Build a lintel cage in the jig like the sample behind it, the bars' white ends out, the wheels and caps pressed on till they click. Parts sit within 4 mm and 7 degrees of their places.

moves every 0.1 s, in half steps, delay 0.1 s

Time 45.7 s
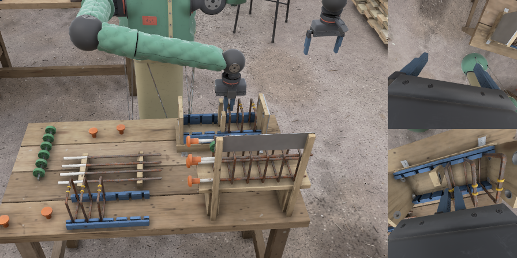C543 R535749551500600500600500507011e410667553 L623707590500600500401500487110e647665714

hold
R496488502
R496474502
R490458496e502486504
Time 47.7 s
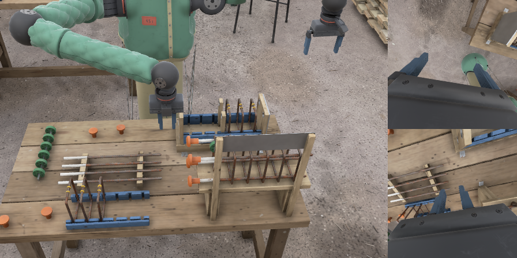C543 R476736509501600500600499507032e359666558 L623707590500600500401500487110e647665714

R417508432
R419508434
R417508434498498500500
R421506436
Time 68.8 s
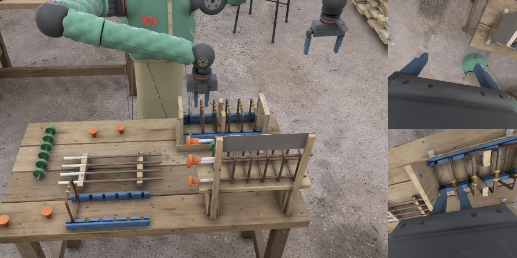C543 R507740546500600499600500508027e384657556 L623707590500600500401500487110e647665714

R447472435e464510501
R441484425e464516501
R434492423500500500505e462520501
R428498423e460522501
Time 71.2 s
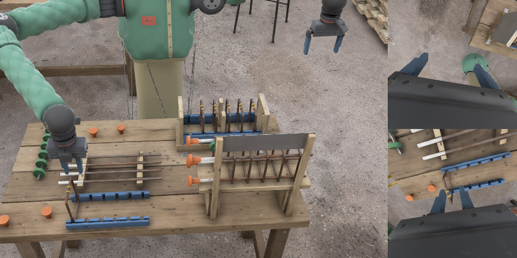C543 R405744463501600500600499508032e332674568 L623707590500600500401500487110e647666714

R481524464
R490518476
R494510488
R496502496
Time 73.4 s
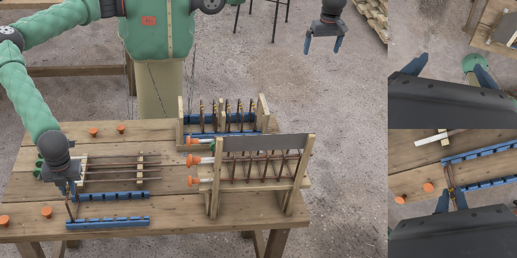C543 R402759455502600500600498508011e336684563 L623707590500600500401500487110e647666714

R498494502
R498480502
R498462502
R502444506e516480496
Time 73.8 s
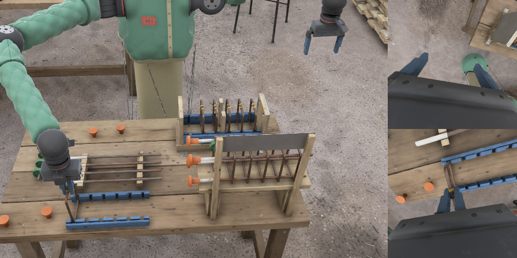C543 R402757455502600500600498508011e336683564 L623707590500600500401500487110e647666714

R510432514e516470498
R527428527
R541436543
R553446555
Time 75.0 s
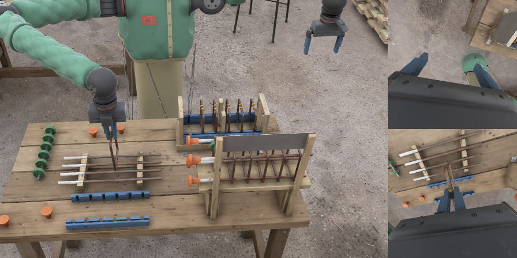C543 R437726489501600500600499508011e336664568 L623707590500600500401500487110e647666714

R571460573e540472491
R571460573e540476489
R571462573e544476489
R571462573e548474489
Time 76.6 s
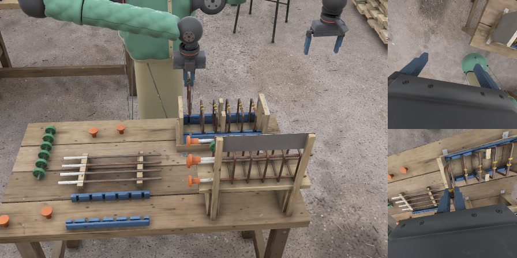C543 R497719547500600500600500508011e371644563 L623707590500600500401500487110e647665714

R502566506
R498548504
R498530504
R498514504
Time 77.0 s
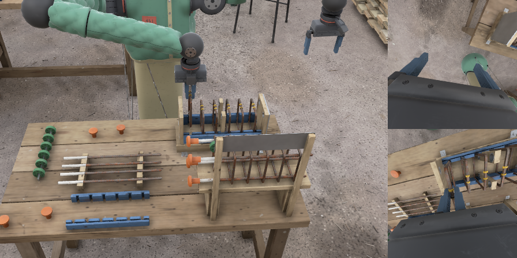C543 R497733548500600500600500508011e374650560 L623707590500600500401500487110e647665714

R498504502
hold
hold
hold
R496504502
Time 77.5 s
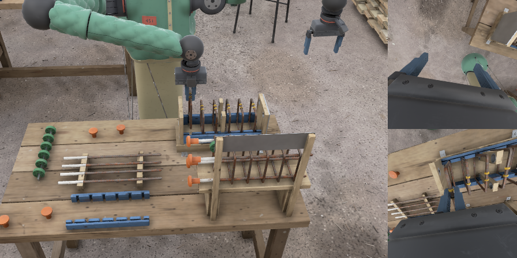C543 R498734548500600500600500508011e374652559 L623707590500600500401500487110e647665714

R494514502498500500500
R494526502
R496534500e514520490
R496540500e516522490
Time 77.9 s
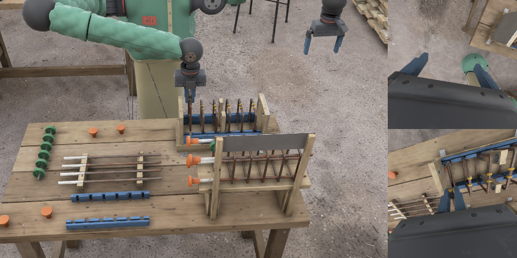C543 R497738548500600499600500508011e374653558 L623707590500600500401500487110e647665714

R498540502e516526488
R498532502e516526488
R498520502e514516492
R498510502e512514494
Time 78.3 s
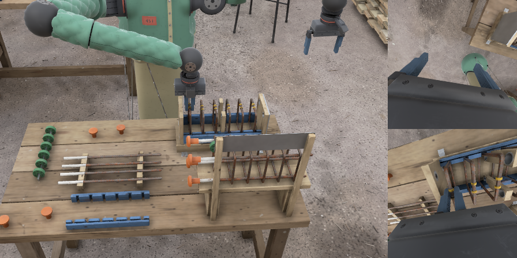C543 R497747548500600499600500508011e375657557 L623707590500600500401500487110e647665714

R498502504
hold
hold
hold
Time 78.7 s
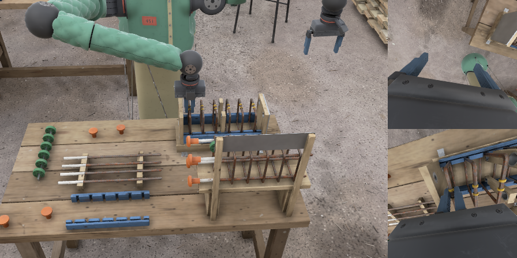C543 R497749548500600499600500508011e375658557 L623707590500600500401500487110e647665714

hold
R498498502500500500516
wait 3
R498494500
R498480500
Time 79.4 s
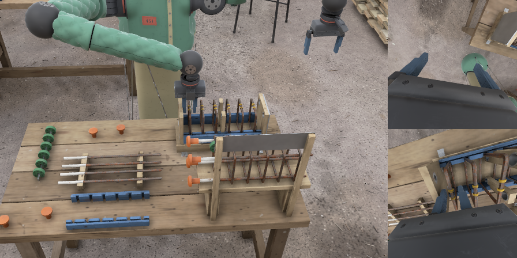C543 R497749548500600499600501508027e376658556 L623707590500600500401500487110e647665714

R494464500
R480448496
R464440489
R438444479500502500500e450484517
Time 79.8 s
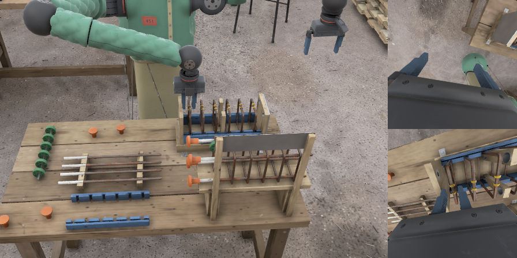C543 R496743548500600499600500508024e373656558 L623708590500600500401500487110e647665714

R421458474500504498503e438494517
R411480468504510496500e426508517
R411496468508516494500
R419508472510524494500
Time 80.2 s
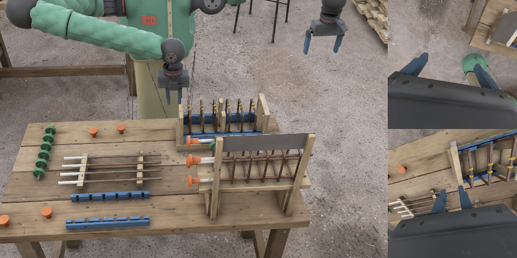C543 R480734542502600500600498504030e357653563 L623707590500600500401500487110e647665714

R428516475512528492500
R440518481514530490500
R444520485514532488500e444536515
R448520485514534488500e450532515
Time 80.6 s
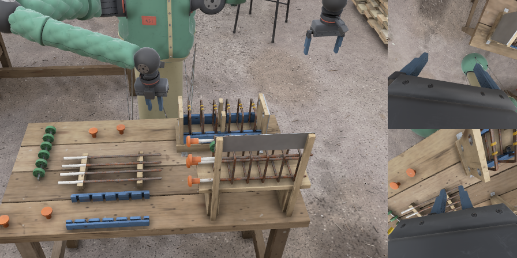C543 R465738536509599508598492483030e340661567 L623707590500600500401500487110e647665714

R450520485514534488500e452536515
R454522485514532488500
R452522485514532488500
R452520485512532490500
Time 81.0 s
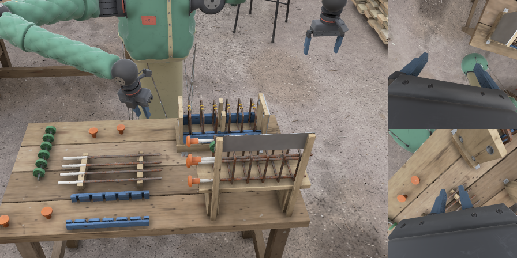C543 R454743532522596515590486458030e326668572 L623707590500600500401500487110e647665714

R454520487514534490500
R454520487514534488500e458532523
R452522485514532488500e458530525
R452522483514532488500
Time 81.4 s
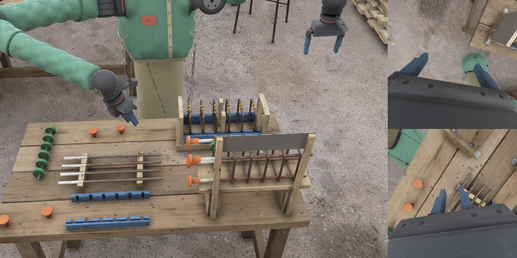C543 R444748529534592518575485435030e315675578 L623707590500600500401500487110e647666714

R452520483514532488500
R452520483514534488500
R452520483514534488500
R452520481512534488500
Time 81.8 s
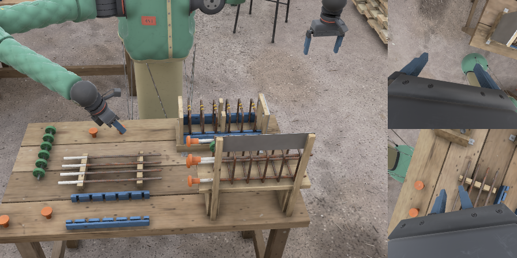C543 R434753525547587517555487417030e305682586 L623707590500600500401500487110e647666714

R452520481512534488500e471524527
R450522483514532488500e474522525
R448524483514532488500
R446530483512530490500
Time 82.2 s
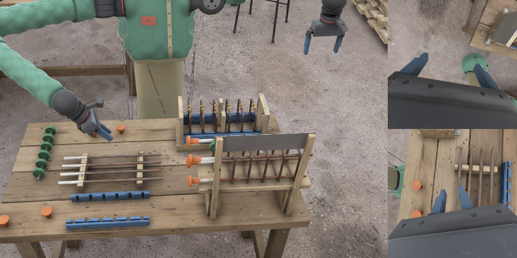C543 R423758520558580512531492405030e296687594 L623707590500600500401500487110e647666714

R446532485510526492500
R450532487508518492500
R454534491506512494500
R466526497502508498500
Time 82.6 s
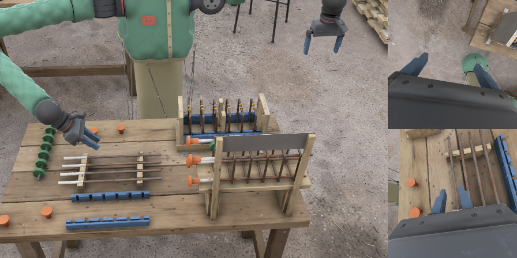C543 R412765517566575507512498401030e290693601 L623707590500600500401500487110e647666714

R476516498500504500500
R488506500500502500500
R494502500
hold
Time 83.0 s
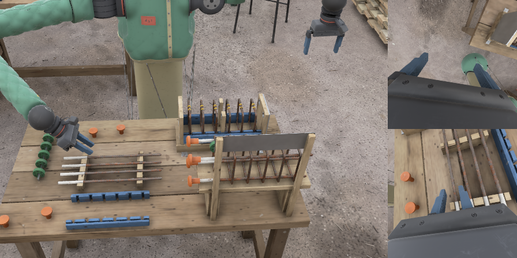C543 R407770516567574505508500400030e287696604 L623707590500600500401500487110e647666714

hold
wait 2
R502506502e510498486
R504518502e514502482
R508526502e514508482
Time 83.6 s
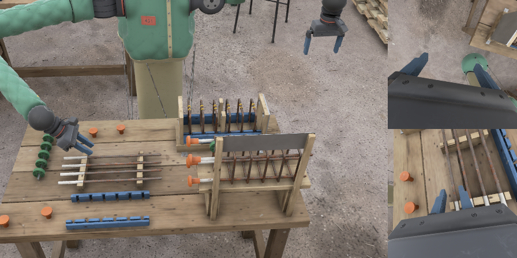C543 R407771516567574505507500400030e288696603 L623707590500600500401500487110e647665714

R510532502e516514480
R512530502
R510532504
R506524502
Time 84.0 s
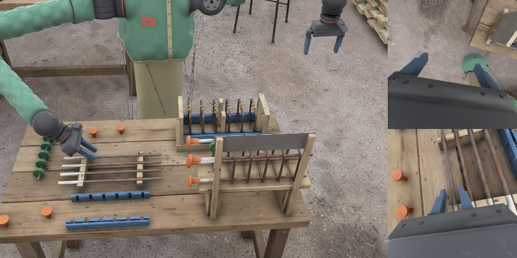C543 R409778515567574505508500400030e290697600 L623707590500600500401500487110e647666714

R504516502
R502506502
R500502502
hold
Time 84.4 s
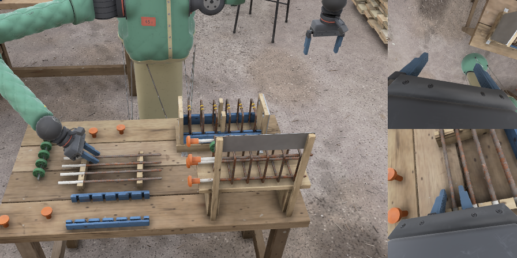C543 R411782516567574505507500400030e291699599 L623707590500600500401500487110e647666714

R498498502500498500470
hold
hold
hold
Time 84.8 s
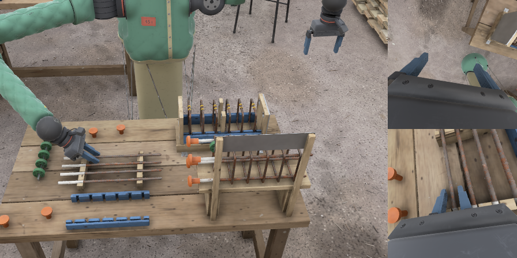C543 R411782516567574505508500400016e291699599 L623707590500600500401500487110e647666714

hold
hold
R498490502
R498476502
R500462512500500498500
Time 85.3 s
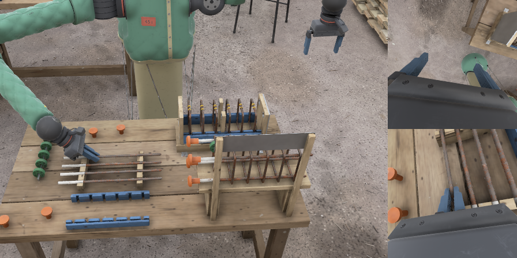C543 R411781516566575506508500400009e291699599 L623707590500600500401500487110e647666714

R503456528
R505460550e486486518
R507468572e481486528
R512480588e477494532
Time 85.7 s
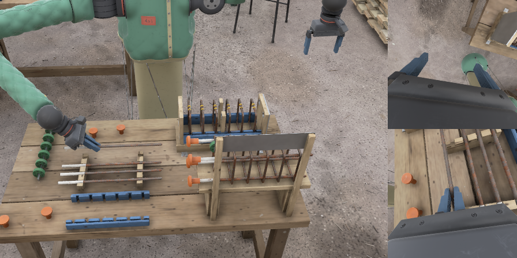C543 R412773523566575505508500400009e288696603 L623707590500600500401500487110e647666714

R512492602e477504536
R516492596
R518504586
R523502564
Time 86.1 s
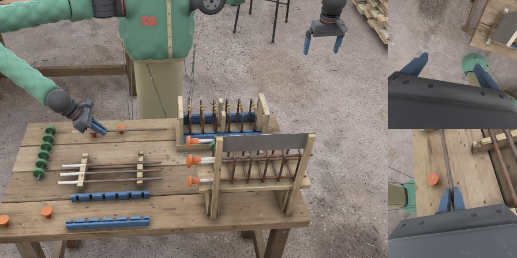C543 R415772544567574505508500400009e282695612 L623708590500600500401500487110e647666714

R529508543
R529508527
R520504514
R512502508
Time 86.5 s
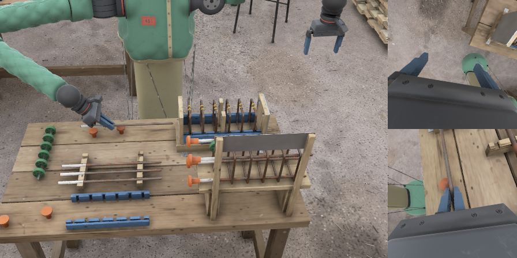C543 R421774552566575506508500400009e282695612 L623707590500600500401500487110e647666714

R504500504
R500498502
hold
hold
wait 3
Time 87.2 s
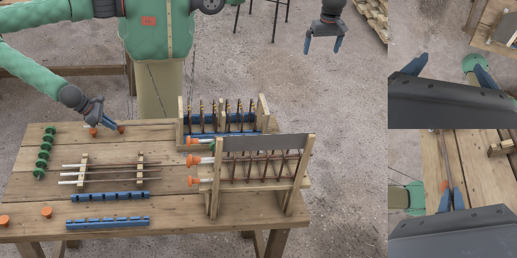C543 R423775552567574506508500400009e282696611 L623707590500600500401500487110e647666714

R498498502
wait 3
R506496502
R514496504
R522496504e519490472
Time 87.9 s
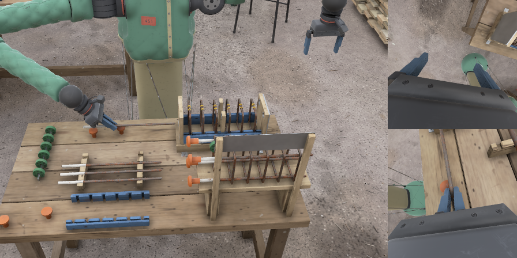C543 R423775552567574505508500400009e283696610 L623707590500600500401500487110e647666714

R528496503
R540496505500502498500
R554498509
R570496509
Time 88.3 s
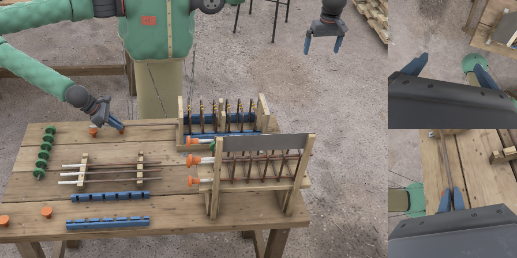C543 R430775553567574505508500400009e287693605 L623707590500600500401500487110e647666714

R580496508e563482427
R588494508
R588494508
R584496510
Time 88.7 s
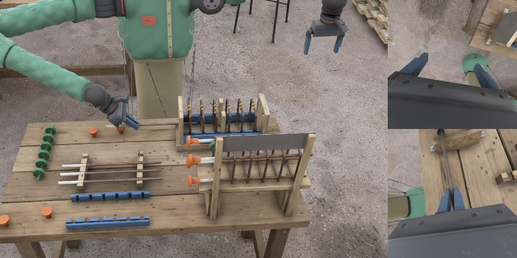C543 R448775554567574505507500400010e299689590 L623708590500600500401500487110e647666714

R576496508e577484436
R572494509
R572496509
R568496507
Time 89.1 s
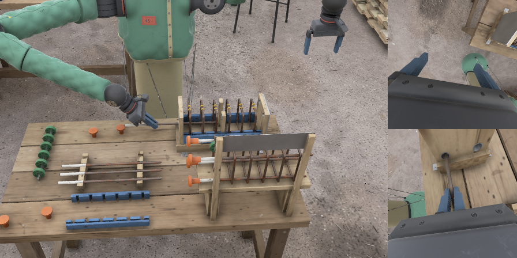C543 R466775556567574505507500400009e315684576 L623707590500600500401500487110e647665714

R564496507e575490454
R548496505e555492467
R532494505
R516496504
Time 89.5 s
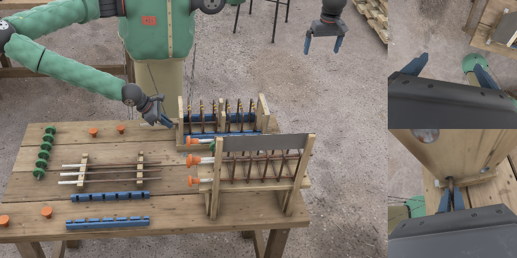C543 R480775557567574505507500400009e329681568 L623708590500600500401500487110e647665714

R506496502500500500510
hold
hold
hold
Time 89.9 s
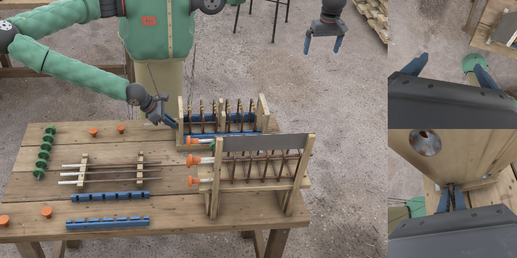C543 R482775557566575505508500400019e332680566 L623707590500600500401500487110e647665714

R496498502
R482498500
R462498501
R438498499
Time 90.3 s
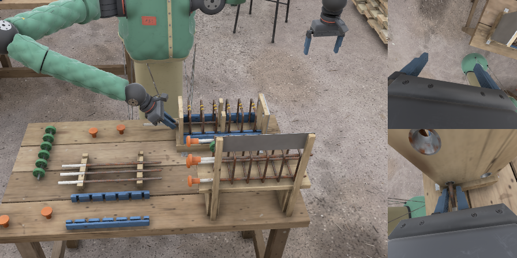C543 R481775557567574505508500400019e330681567 L623708590500600500401500487110e647665714

R420498498e433524541
R416498496e433520545
R422498496
R442500497
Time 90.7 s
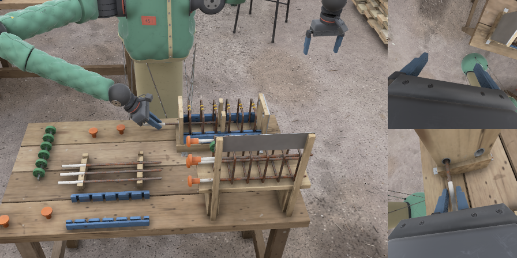C543 R465775556567574505507500400019e315684577 L623707590500600500401500487110e647665714

R464500499
R480498500
R490498502
hold
